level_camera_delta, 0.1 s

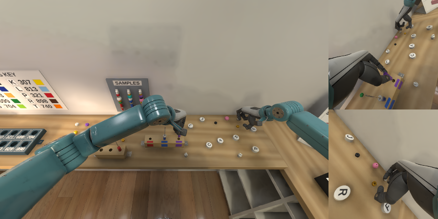R 404 523 422, 0 100 0, -18 0 98, 14, tips 17 26 107, 17 67 108, 7 43 74. L 66 447 320, 12 99 -7, -50 0 -86, 0, tips 15 -36 124, 16 -57 125, 7 -45 64. Base. Head 0 45. Camera 549, 0 71 71, 100 0 0

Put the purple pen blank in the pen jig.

R500500500500500500501t499500500i500500500m500500500 L500506500500500500499t501490497i501510496m500500500 B500500500
